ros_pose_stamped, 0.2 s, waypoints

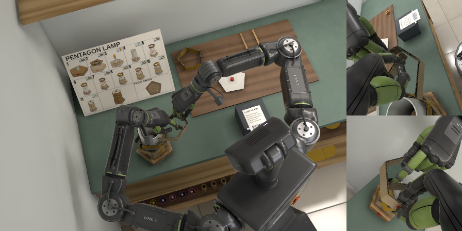R 430 -48 252, 5 10 -99, 31 94 11, 0, tips 16 39 124, 23 54 125, 7 52 125, -10 43 56, -22 42 51. L 443 61 256, 2 10 -99, 25 96 10, 0, tips 33 -78 94, 29 -110 121, 6 -40 64, -10 -38 58, -22 -38 55. Base. Camera -182 429 1740, 38 -27 -88, -71 -70 -9
right_pose: {position: {x: 0.4297, y: -0.0478, z: 0.2517}, orientation: {x: 0.158, y: 0.986, z: 0.055, w: 0.016}}
right_gripper: {position: 0.0000}
right_thumb: {thumb_x: 0.0155, thumb_y: 0.0390, thumb_z: 0.1239}
right_index: {index_x: 0.0231, index_y: 0.0539, index_z: 0.1255}
right_middle: {middle_x: 0.0070, middle_y: 0.0524, middle_z: 0.1253}
right_ring: {ring_x: -0.0100, ring_y: 0.0429, ring_z: 0.0560}
right_little: {little_x: -0.0218, little_y: 0.0415, little_z: 0.0513}
left_pose: {position: {x: 0.4431, y: 0.0611, z: 0.2558}, orientation: {x: 0.127, y: 0.991, z: 0.050, w: 0.003}}
left_gripper: {position: 0.0000}
left_thumb: {thumb_x: 0.0326, thumb_y: -0.0777, thumb_z: 0.0943}
left_index: {index_x: 0.0290, index_y: -0.1100, index_z: 0.1213}
left_middle: {middle_x: 0.0057, middle_y: -0.0398, middle_z: 0.0642}
left_ring: {ring_x: -0.0099, ring_y: -0.0378, ring_z: 0.0584}
left_little: {little_x: -0.0221, little_y: -0.0376, little_z: 0.0548}
base: {forward: 0.0000, left: 0.0000, turn_left: 0.000}

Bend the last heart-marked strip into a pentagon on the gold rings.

right_pose: {position: {x: 0.4297, y: -0.0477, z: 0.2517}, orientation: {x: 0.159, y: 0.986, z: 0.054, w: 0.015}}
right_thumb: {thumb_x: 0.0161, thumb_y: 0.0542, thumb_z: 0.1180}
right_index: {index_x: 0.0216, index_y: 0.0464, index_z: 0.1226}
right_middle: {middle_x: 0.0056, middle_y: 0.0447, middle_z: 0.1215}
right_ring: {ring_x: -0.0101, ring_y: 0.0432, ring_z: 0.0558}
right_little: {little_x: -0.0214, little_y: 0.0415, little_z: 0.0513}
left_pose: {position: {x: 0.4441, y: 0.0563, z: 0.2558}, orientation: {x: 0.127, y: 0.991, z: 0.050, w: 0.003}}
left_thumb: {thumb_x: 0.0333, thumb_y: -0.0777, thumb_z: 0.0945}
left_middle: {middle_x: 0.0057, middle_y: -0.0398, middle_z: 0.0641}
left_little: {little_x: -0.0219, little_y: -0.0377, little_z: 0.0548}
base: {forward: 0.0000, left: 0.0001, turn_left: 0.000}
